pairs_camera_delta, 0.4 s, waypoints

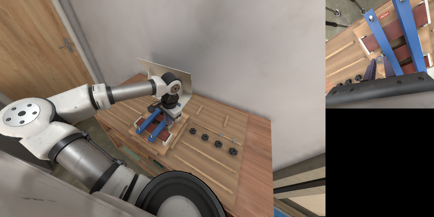R 28 65 553, 0 69 72, -66 -54 52, 22. Base. Camera 590, 0 -69 -72

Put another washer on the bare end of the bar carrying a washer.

position x=-149 y=-4 z=-34 rotation rx=-0.2 ry=-0.2 rz=+0.1 grip=-4 | base forward=+0 left=+0 turn_left=+0.0
